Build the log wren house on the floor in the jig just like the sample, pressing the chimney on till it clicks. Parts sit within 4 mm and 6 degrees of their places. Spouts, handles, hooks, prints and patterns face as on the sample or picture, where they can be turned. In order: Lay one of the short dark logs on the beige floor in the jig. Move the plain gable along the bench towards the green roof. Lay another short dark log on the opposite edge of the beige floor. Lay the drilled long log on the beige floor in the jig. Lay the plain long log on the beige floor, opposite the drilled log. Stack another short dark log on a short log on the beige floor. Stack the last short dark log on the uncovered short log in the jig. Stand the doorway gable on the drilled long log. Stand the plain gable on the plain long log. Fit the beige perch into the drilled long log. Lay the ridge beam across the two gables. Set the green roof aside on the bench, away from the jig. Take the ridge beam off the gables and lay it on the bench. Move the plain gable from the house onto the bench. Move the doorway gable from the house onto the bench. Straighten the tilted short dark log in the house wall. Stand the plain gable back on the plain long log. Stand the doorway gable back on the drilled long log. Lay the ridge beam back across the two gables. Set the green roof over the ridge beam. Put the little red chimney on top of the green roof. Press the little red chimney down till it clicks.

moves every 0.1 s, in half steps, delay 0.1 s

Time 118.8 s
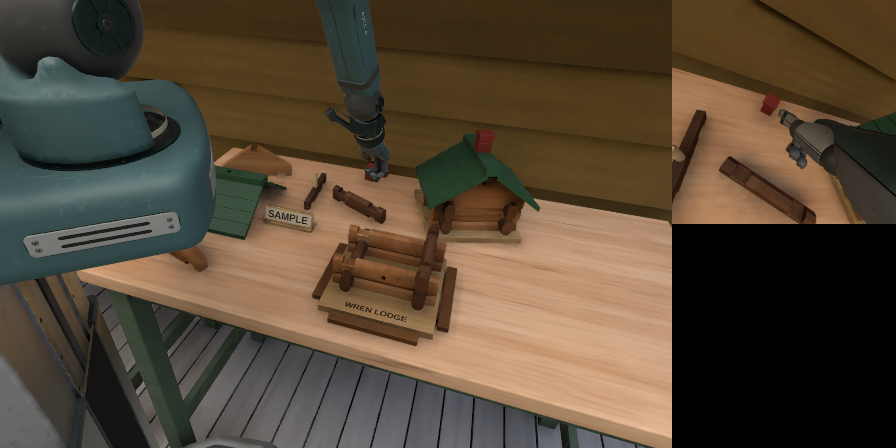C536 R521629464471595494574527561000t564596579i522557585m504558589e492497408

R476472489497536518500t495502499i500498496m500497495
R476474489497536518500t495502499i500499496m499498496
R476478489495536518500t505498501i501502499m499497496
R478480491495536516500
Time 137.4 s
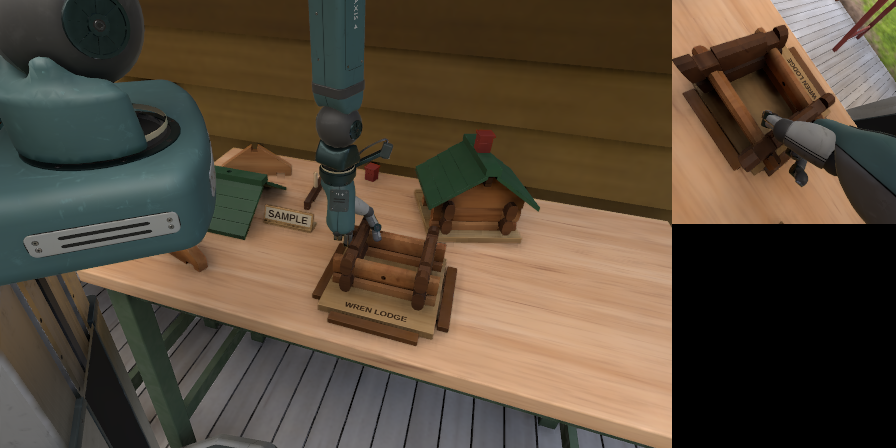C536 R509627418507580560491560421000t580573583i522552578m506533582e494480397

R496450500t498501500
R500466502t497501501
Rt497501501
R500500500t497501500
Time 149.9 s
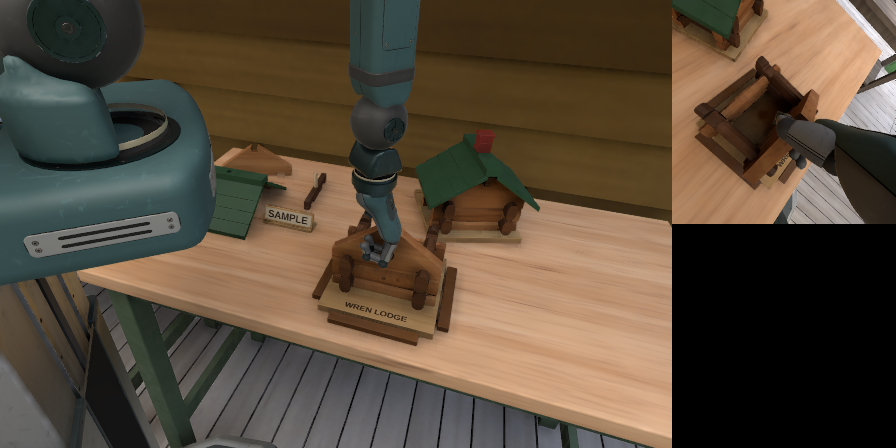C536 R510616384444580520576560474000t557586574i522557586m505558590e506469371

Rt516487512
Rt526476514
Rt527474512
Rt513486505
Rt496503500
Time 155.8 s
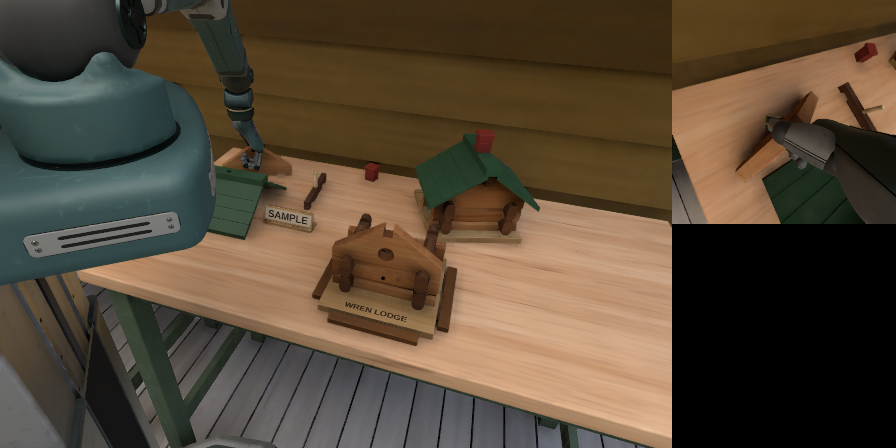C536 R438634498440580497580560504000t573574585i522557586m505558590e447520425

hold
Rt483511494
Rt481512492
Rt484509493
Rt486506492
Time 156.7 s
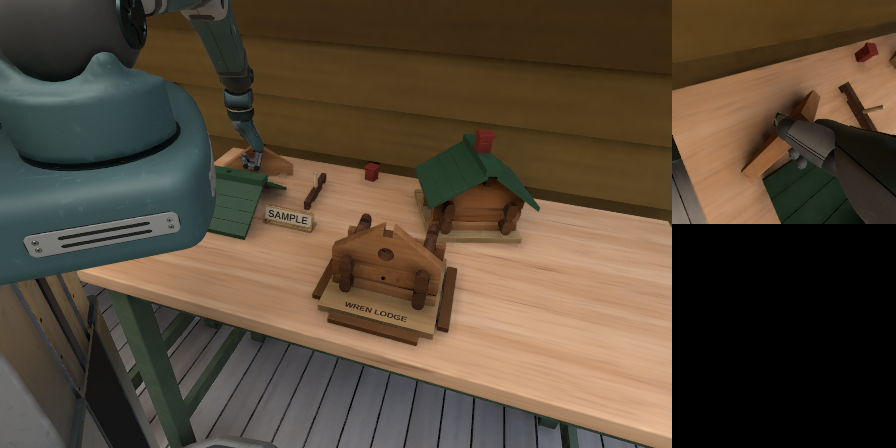C536 R438634498440580497580560504000t558586575i522558586m505558590e447520425

hold
hold
R504490494
R511478488
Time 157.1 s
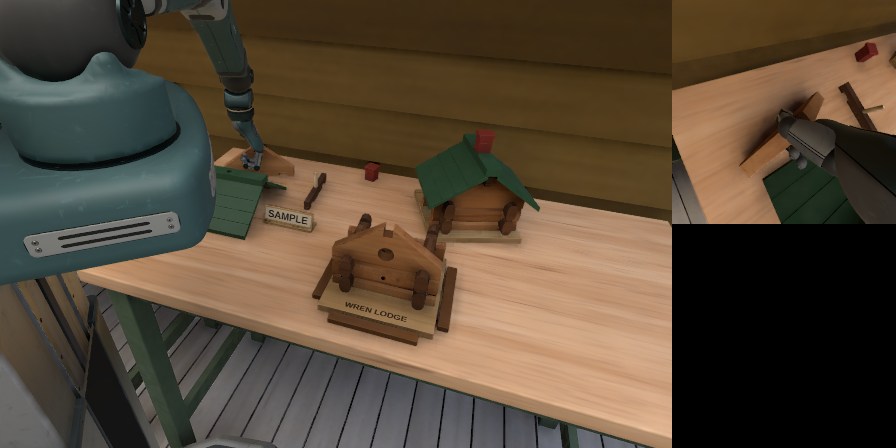C536 R438634498440580497580560504000t559590571i522558586m505558590e447520425

R523462473500502500500
R538448458500504500500
R551440442500506500500
R559438433500508500500
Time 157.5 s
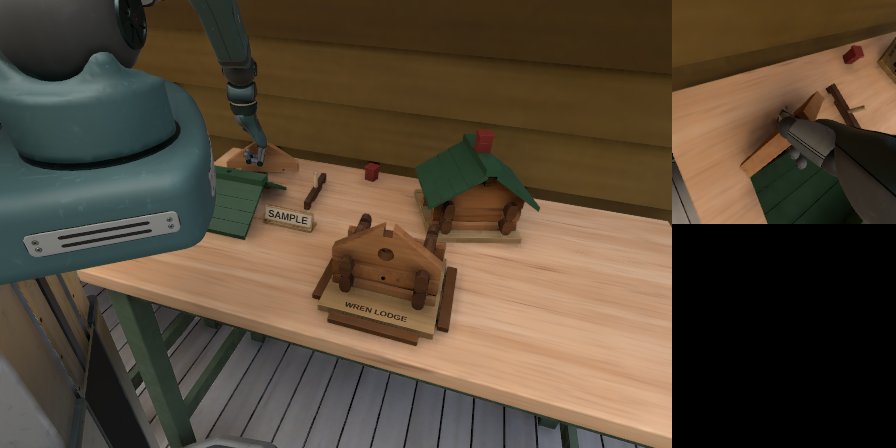C536 R444626491440580498580560502000t558590571i522558586m505558590e451503423

R563442427500508500500
R565448425500506500500
R565456423498506500500
R567462423498508500500
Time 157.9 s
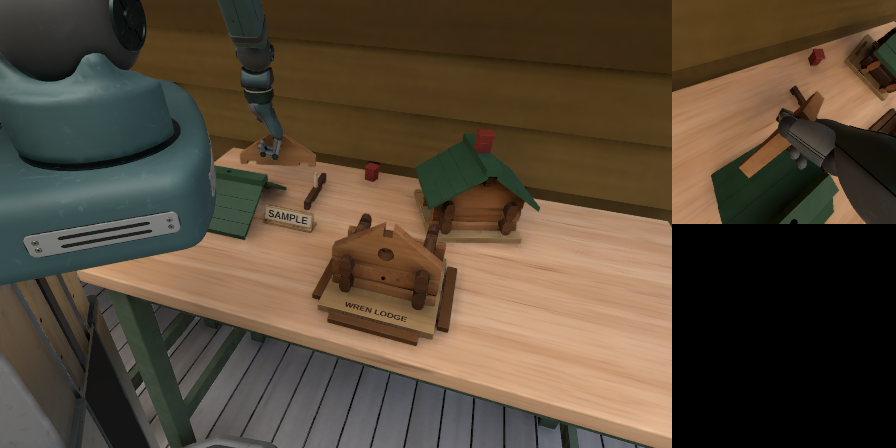C536 R455615478440580502580560499000t558590571i522558586m505558590e456488417

R570466421498508500500
R572470419498508500500
R572478419500508500500
R572484417500508500500
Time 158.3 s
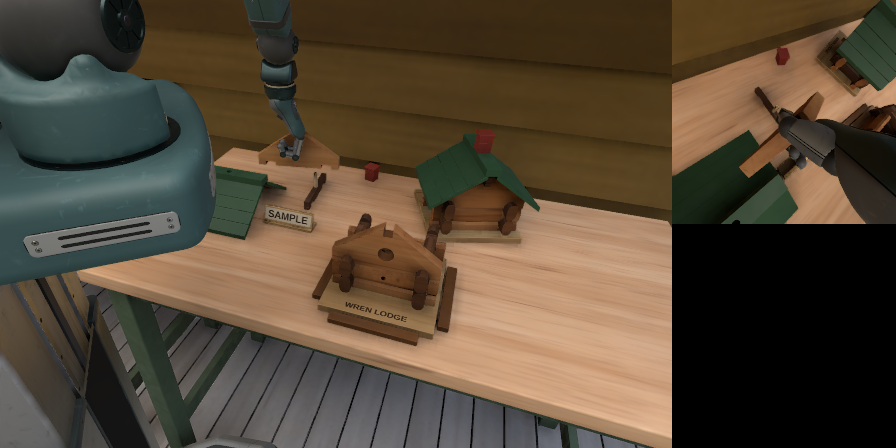C536 R470608462440580505580560494000t558590571i522558586m505558590e465476409

R572492417498508500500
R574496417498508500500
R574500417500508500500
R574502417500508500500
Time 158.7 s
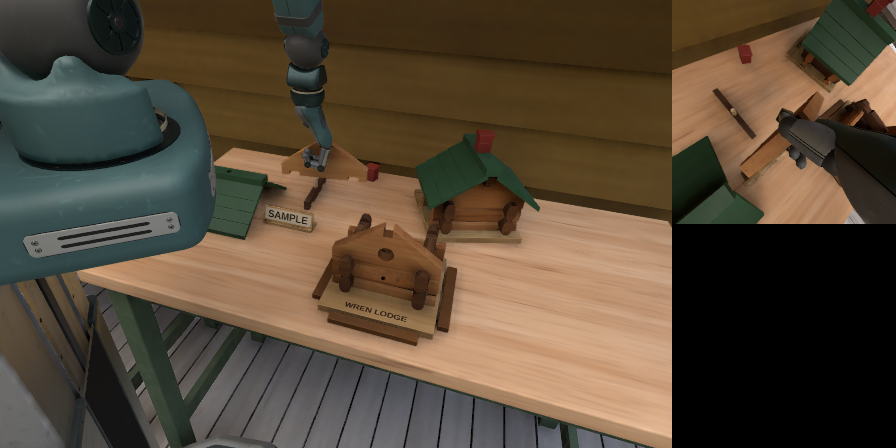C536 R485606445440580509579560489000t558590571i522558586m505558590e475470401

R574502417500508500500
R574502417500508500500
R574502417500508500500
R572504417500508500500
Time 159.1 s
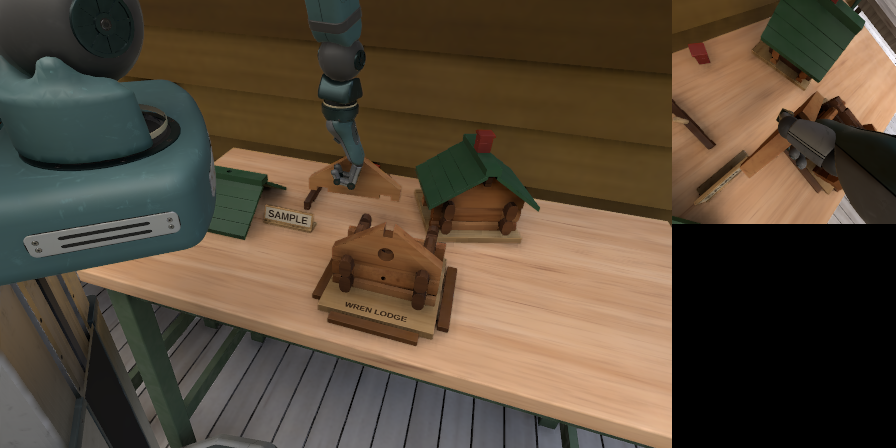C536 R500607428441580512578560484000t558590571i522558586m505558590e485467392

R570508421500508500500
R563512429500506500500
R548512446500504500500
R532508463500504500500
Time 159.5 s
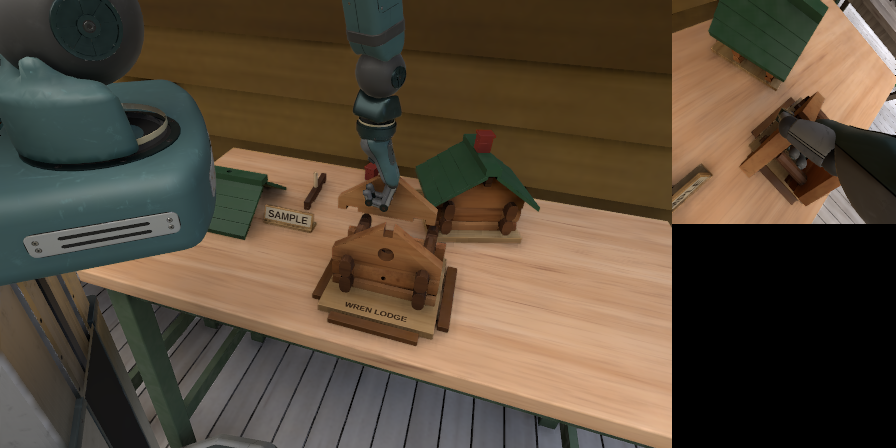C536 R514608411442580516577560479000t558590571i522558586m505558590e496467383

R515504483
hold
hold
hold
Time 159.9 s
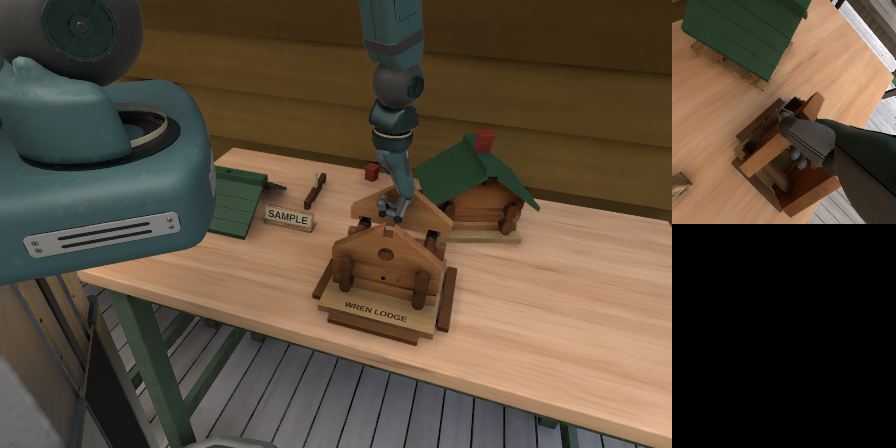C536 R519609406442580516577560478000t558590571i522558586m505558590e499468380

hold
hold
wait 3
R498506494500492500500
R496510490500486500500
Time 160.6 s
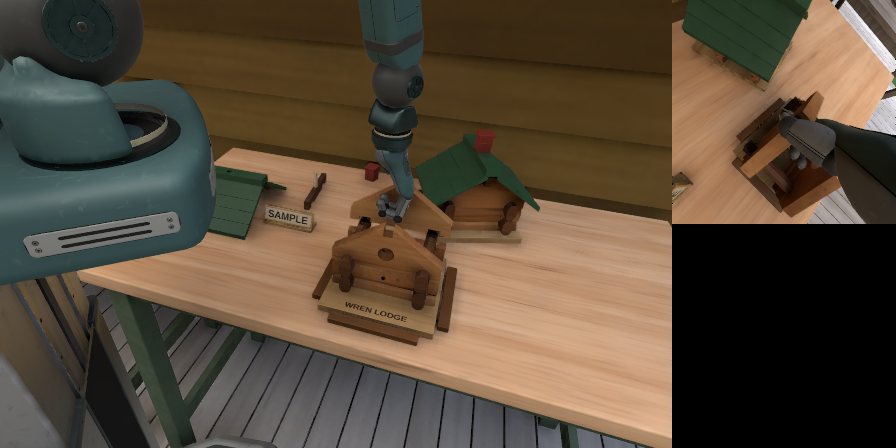C536 R519609406442580516577560478000t558590571i522558586m505558590e499468380

R496514492500488498500
R498514496
R500516500
R500518500500500500500
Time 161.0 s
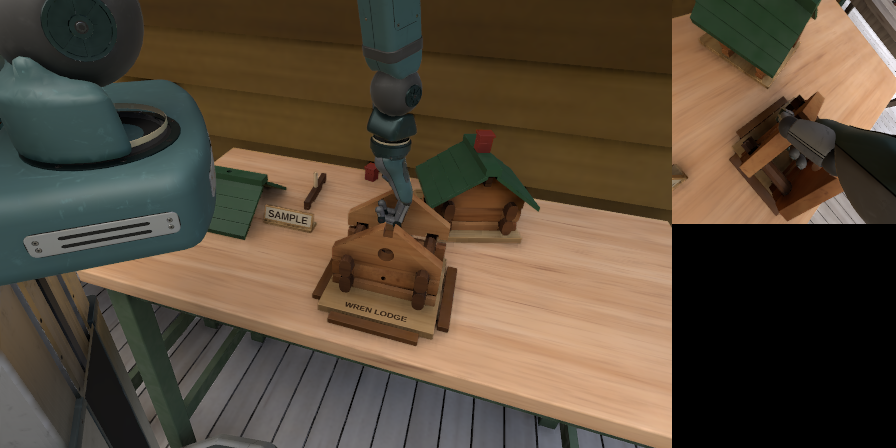C536 R518613405441580512578560484000t558590571i522558586m505558590e501471381

R502512504
R502506504
R502506506
R500506506
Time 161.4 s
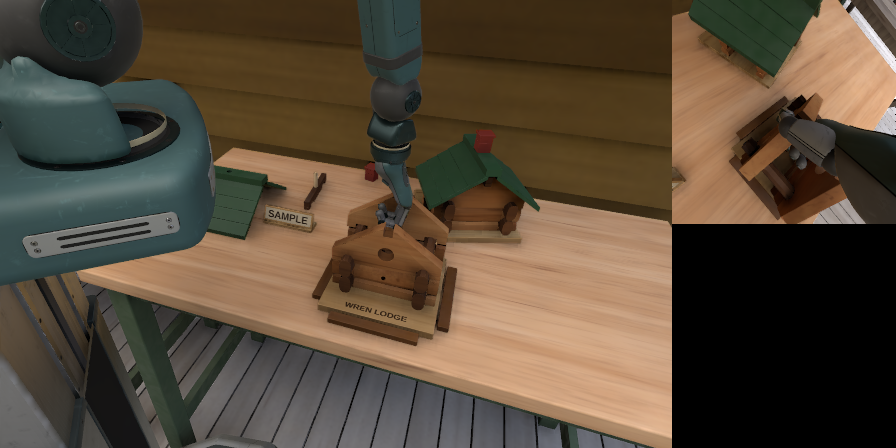C536 R518614406441580513578560484000t558590571i522557586m505558590e501472382

R500506504
R498506502500502500500
R496508502500510500500t496497503
R496508504500516500500t494495503
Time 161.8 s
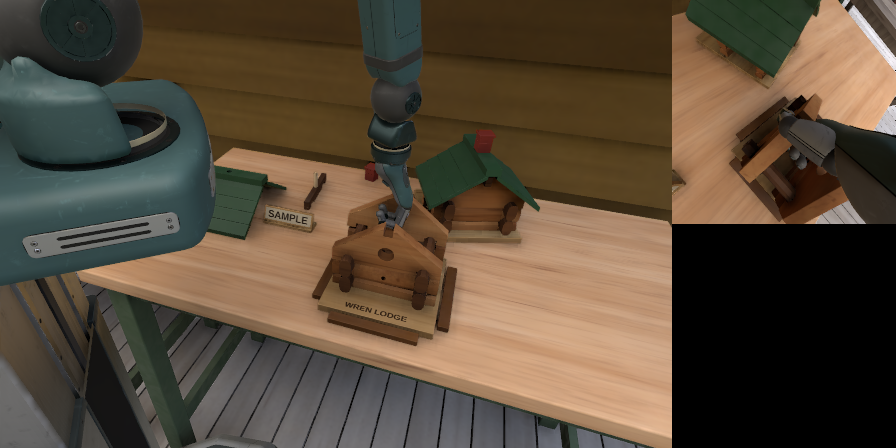C536 R519615406442580515578559481000t558589571i522557585m505558590e502473382

R496508504498512502500t492495502
R494508502498506502500t489498500
Rt486502499
Rt483507498
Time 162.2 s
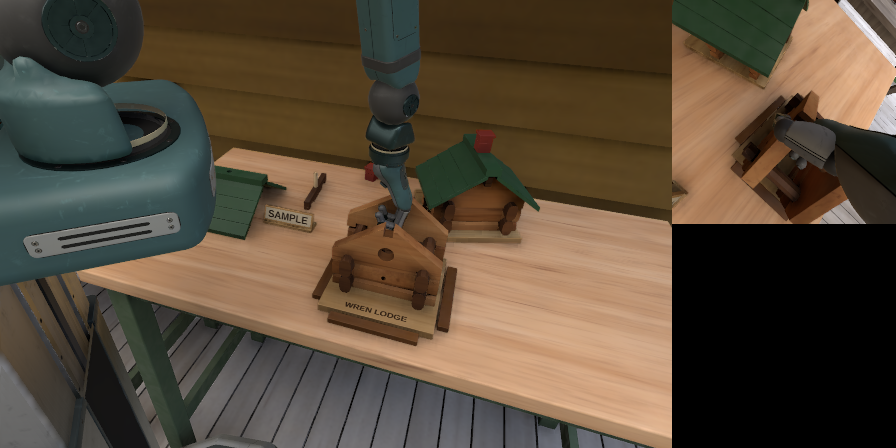C536 R519616407444580519577559476000t558583575i522557585m505558590e502473382

hold
hold
R494498498
R496488498
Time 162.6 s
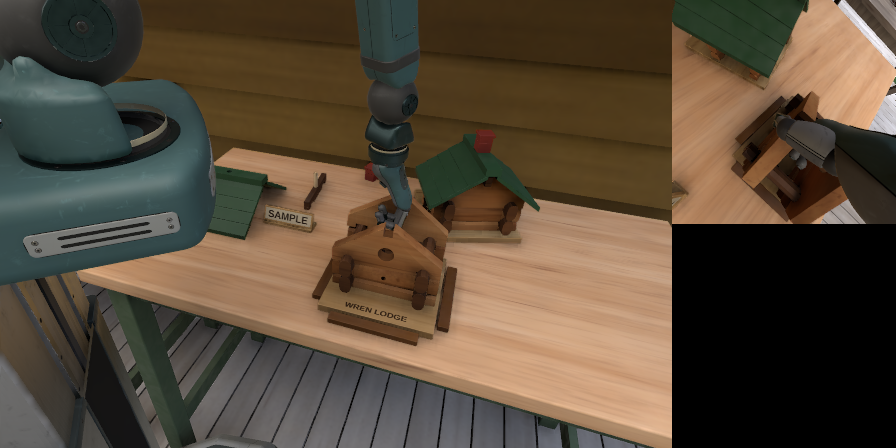C536 R519616407444581519577559477000t557585576i522557585m505558590e502473382

R496472500
R500460500
R502466500
R506480498
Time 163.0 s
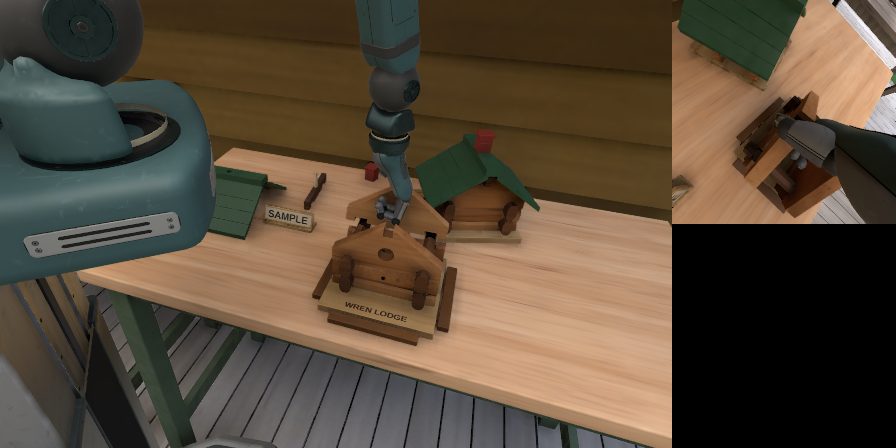C536 R518609407443580518577560476000t557585577i522557586m505558590e499468380

R508496500
R506506500
hold
R500502498500502500500
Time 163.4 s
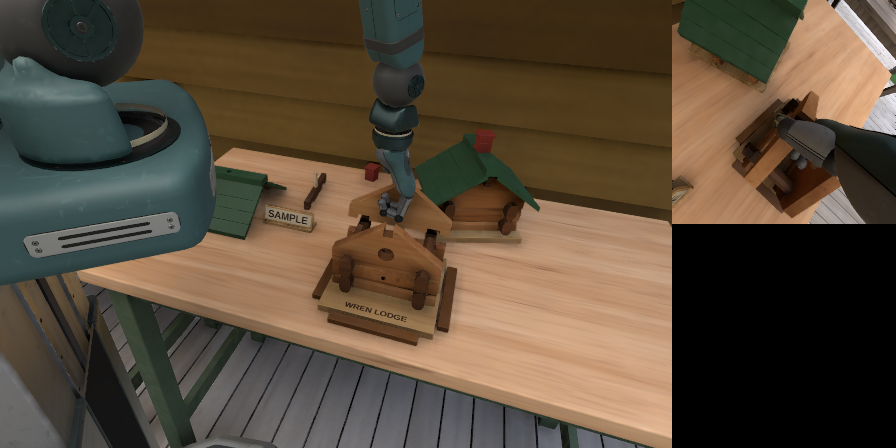C536 R519609407443580518576560476000t557586577i522557586m505558590e499468380

hold
hold
R500500500
hold
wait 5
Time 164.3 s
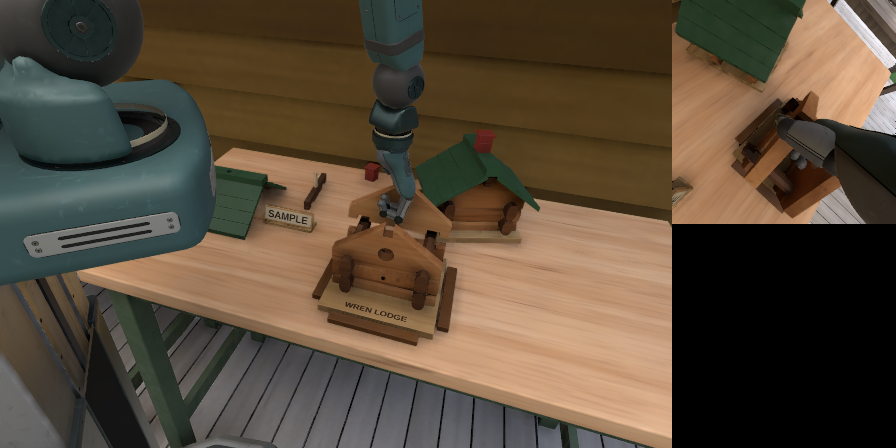C536 R519609407443580519576560476000t556586577i522557586m505558590e499468380

hold
R500504502500502500500
R500508504500504500500
R500510504500504500500
R500510504500504500500
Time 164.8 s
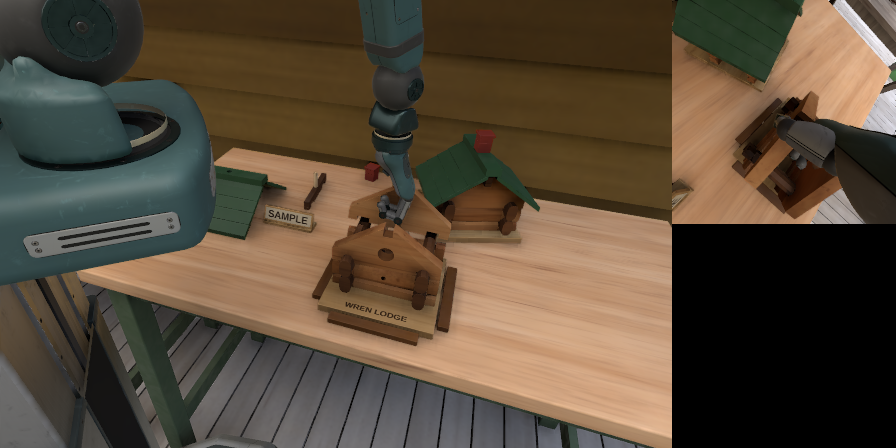C536 R519611407443580520576560474000t556585577i522557586m505558590e500470381

R500510502
R500510502
R500518500
R500526500
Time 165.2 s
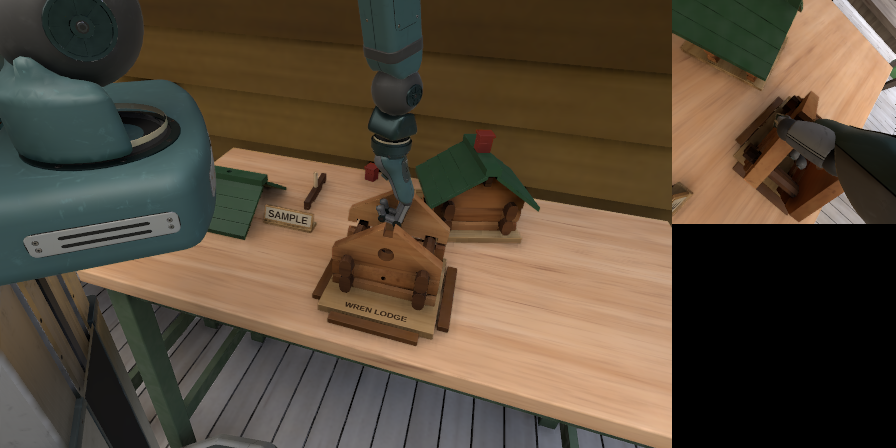C536 R519613408443580520575560473000t556586577i522557586m505558590e501472382

R502522502
R504512506
R504512508t497504494
R504514508t494505492
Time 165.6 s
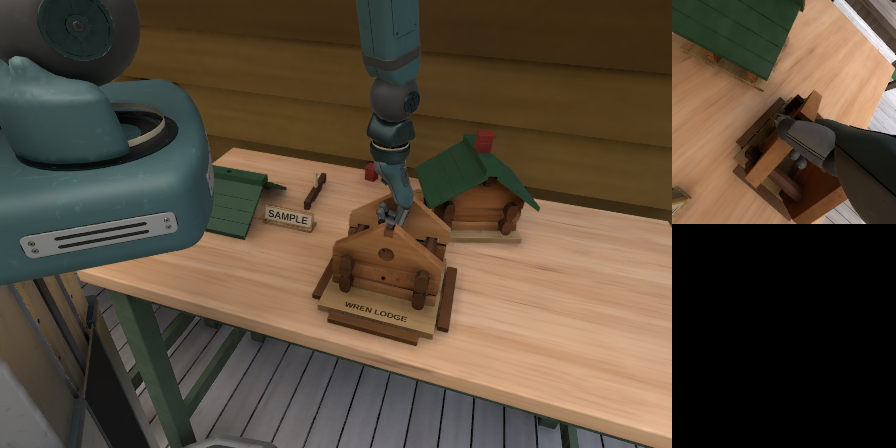C536 R519615408445580521576559474000t556585577i522556585m505558590e502473383

R502512504t493505492
R500504500498502502500t491505493
R500506498498510502500t490504495
R502506500500516500500t488503497
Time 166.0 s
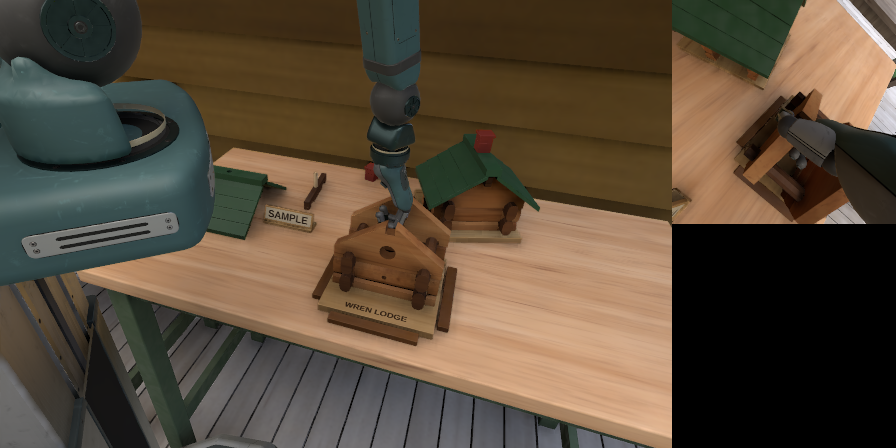C536 R519617409444580521575560472000t559589569i522557586m505558590e502475384

R500504500500512500500
R500502498498506502500
hold
hold
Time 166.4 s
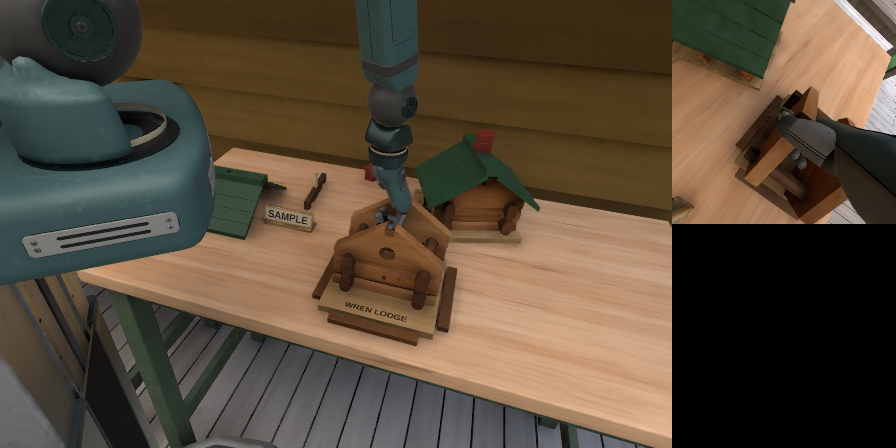C536 R519617409446580526573560467000t559589569i522557586m505558590e502475384

Rt512494505
Rt526481511
Rt530475510
Rt516485506
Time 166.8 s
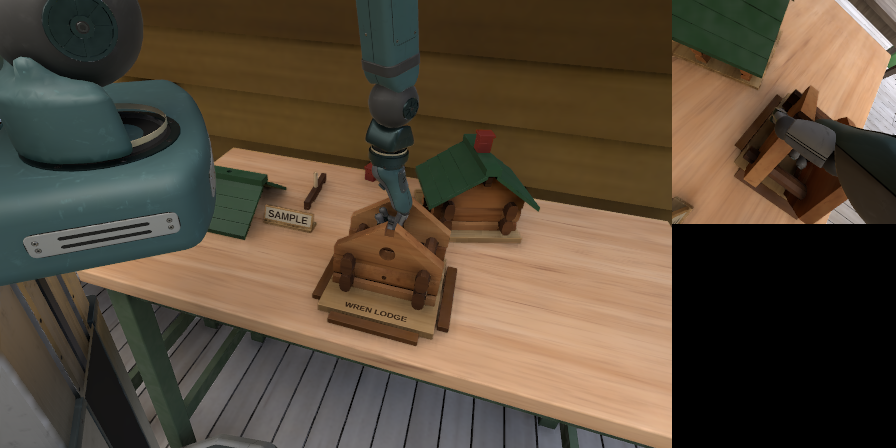C536 R519618409446580525573560467000t577578577i522557586m505558590e502475384

Rt498501501
Rt491508499
Rt491507499
Rt495504499
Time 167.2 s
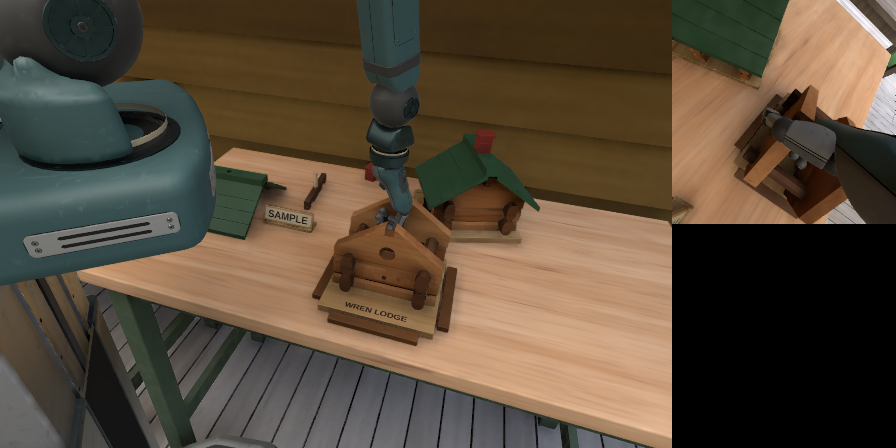C536 R519617409445580525572560466000t579575579i522557586m505558590e502475384

hold
Rt499501500
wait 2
Rt483507501
Rt479509499
Rt482507498
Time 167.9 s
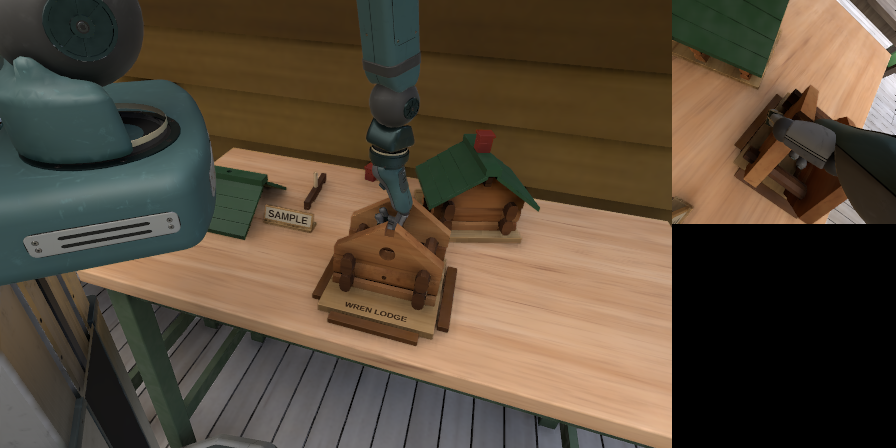C536 R519617409445580525572560466000t572579580i522557586m505558590e502475384

Rt490504498
Rt489505494
Rt490506493
hold
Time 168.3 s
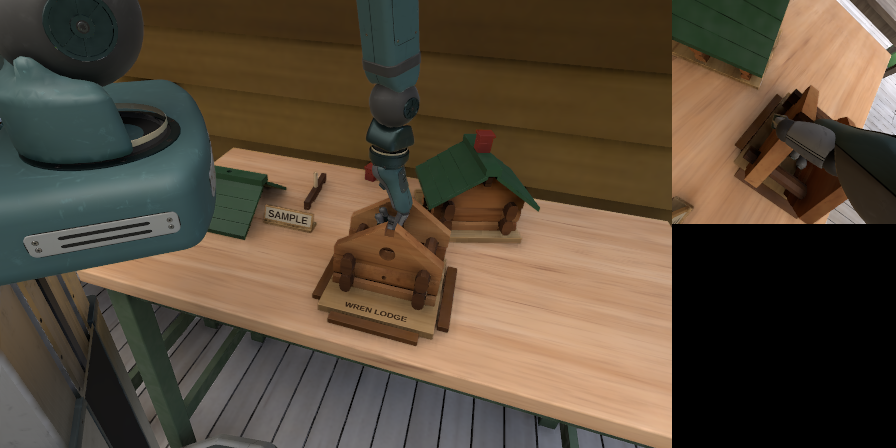C536 R519617409445580525573560467000t559584578i522557586m505558590e502475384

Rt490505494
R502500500t489505494
hold
hold
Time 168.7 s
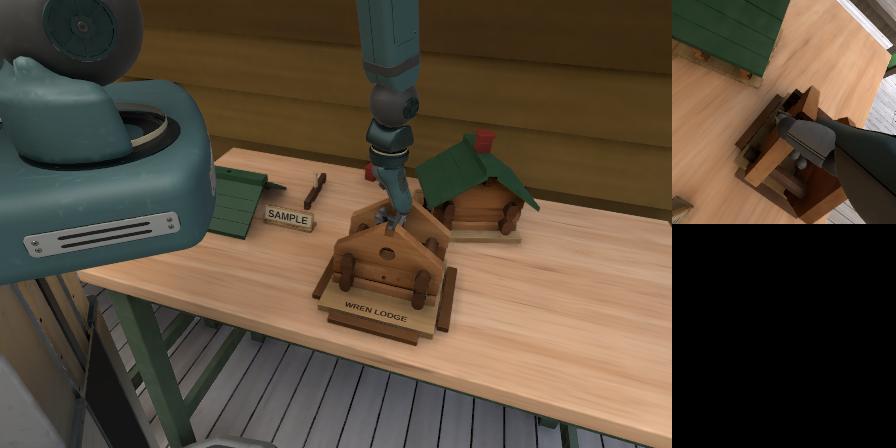C536 R519617409445580525573560467000t559587573i522557586m505558590e502475384

R500500498
R498500496
R496500496
R496500494
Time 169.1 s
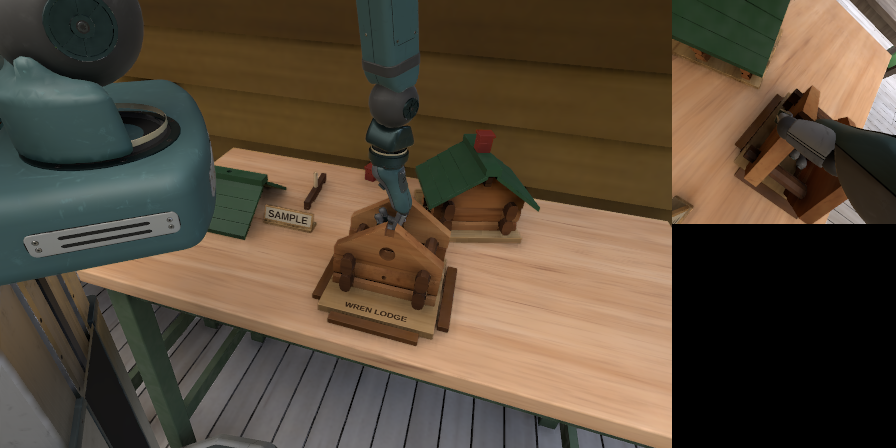C536 R519618409445580525573560467000t559588572i522557586m505558590e502475384

hold
hold
hold
Rt517487511
Rt526478512
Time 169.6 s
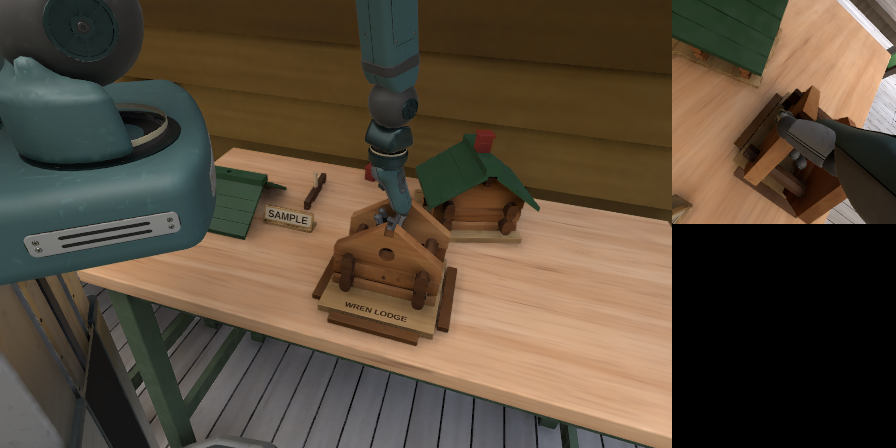C536 R519618408445580525573560467000t562586574i522557586m505558590e502475383

Rt527474510
Rt509490504
Rt495504501
Rt490509500
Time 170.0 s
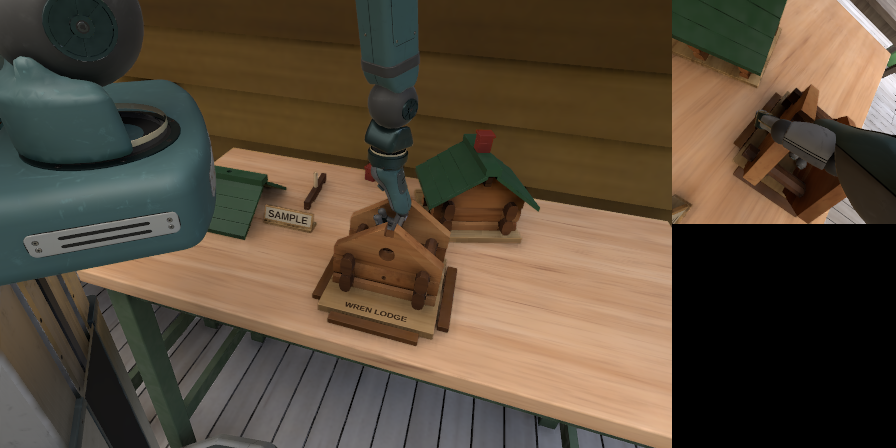C536 R519618408445580525573560467000t585566584i522557586m505558590e502475383

Rt492507500
hold
hold
R500484498
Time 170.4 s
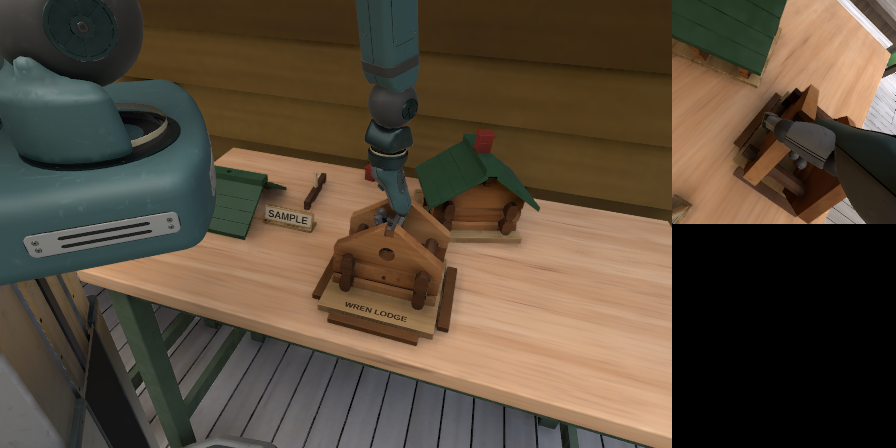C536 R519618408445580525573560466000t575575584i522557586m505558590e502475383

R498466498t499500500
R498440496
R498418498
R498406498
